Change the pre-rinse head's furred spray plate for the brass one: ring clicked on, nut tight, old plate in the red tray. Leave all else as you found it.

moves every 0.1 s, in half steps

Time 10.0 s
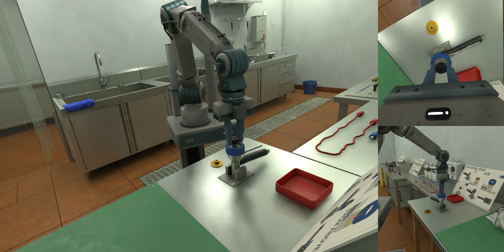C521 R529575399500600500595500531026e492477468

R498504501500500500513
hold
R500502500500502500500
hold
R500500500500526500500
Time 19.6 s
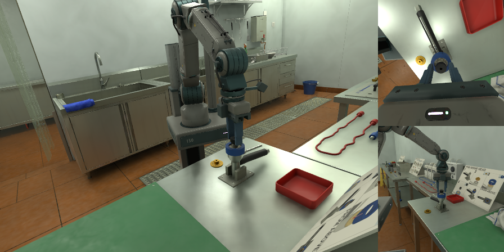C521 R529574399501600500517500402039e502475471

R500502500501614502500
R500500500500612500500
R500500500498612501500
R498500501498612501500
R500500500500614500500
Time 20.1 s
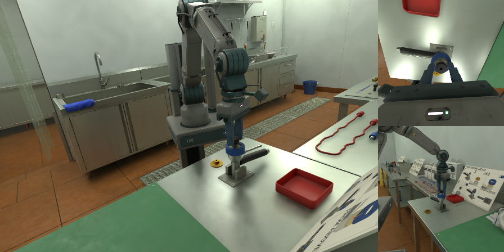C521 R529575399500600500426500432039e507475473

R500500500500614500500
R500500500500614500500
R500500500500612500500
R501500502500612500500
R500500500498614501500
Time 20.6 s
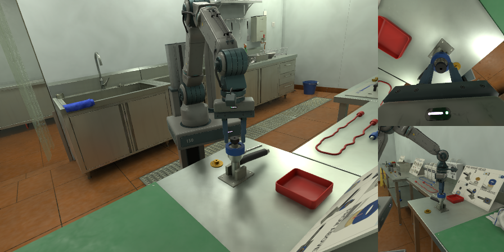C521 R529575399500600500403500526039e512475474

R500500500498614501500
R498500501498614501500
R500502500500612500500
R500502500499612498500
R500500500497612499500
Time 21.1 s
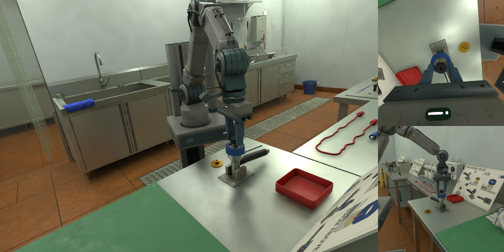C521 R529575399500600500470500596039e517475475

R500498500498614501500
R501500502500614500500
R500500500500614500500
R498500501498614501500
R500500500498612501500
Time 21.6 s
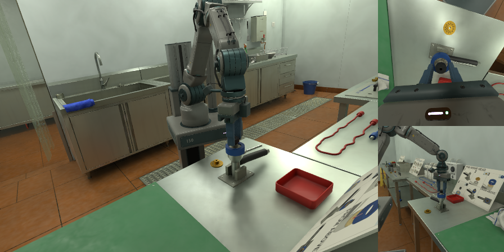C521 R529575399500600500565500576039e523476476

R500502500498612501500
R500500500499606498500
R500500500499568498500
R500500500500528500500
R500500500
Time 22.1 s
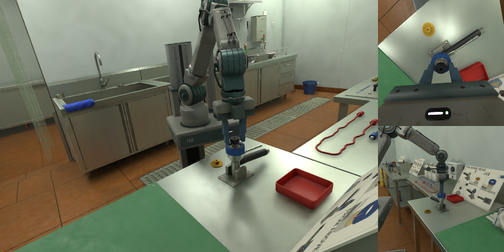C521 R529575399500600500599500515039e528477477

hold
R500500500500498500461
R500500500
hold
hold
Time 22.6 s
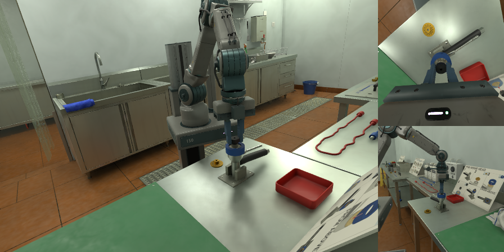C521 R529575399500600500599500515025e528477477

R500500500500492500500
R500500500500456500500
R500500500500416500500
R500500500500392500500
R500500500502386499500
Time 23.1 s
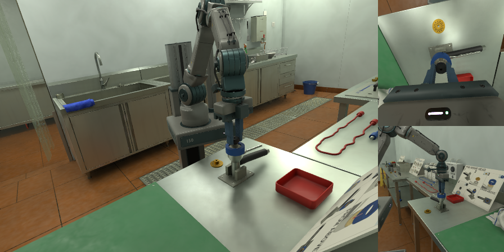C521 R529575399500600500580500560025e524476477

R500500500503386501500
R500500500503386501500
R500500500502386499500
R501500502502386499500
R501500502503388501500
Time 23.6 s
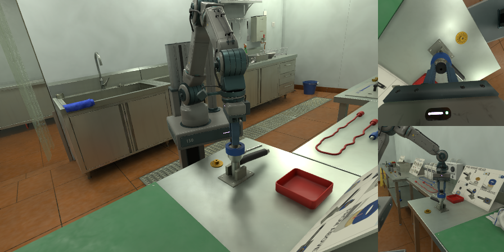C521 R529575399500600499491501600025e518475475

R501500502503388501500
R501500502503386501500
R501500502503386501500
R501502502503388501500
R501502502503388501500
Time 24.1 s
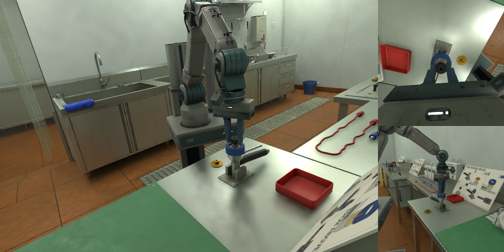C521 R529575398500600499411501546025e513475474

R501502502503386501500
R501502502503386501500
R499502503503386501500
R499502503501386502500
R499502503501386502500
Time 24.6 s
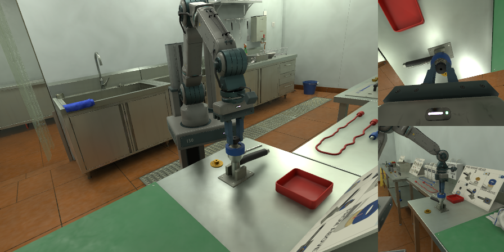C521 R529575398501600499414501449025e508475473

R499502503501388502500
R499502503501388502500
R499502503501386502500
R498500501501386502500
R498500501501386502500
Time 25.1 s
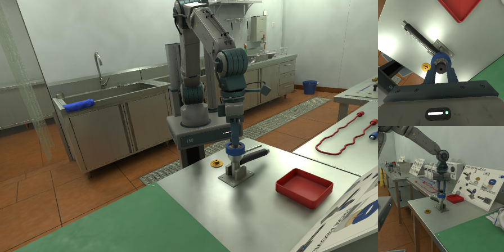C521 R529575399501600500497500400025e503475471

R498500501499388503500
R500500500500388500500
R500498500500386500500
R500498500500386500500
R500498500500388500500
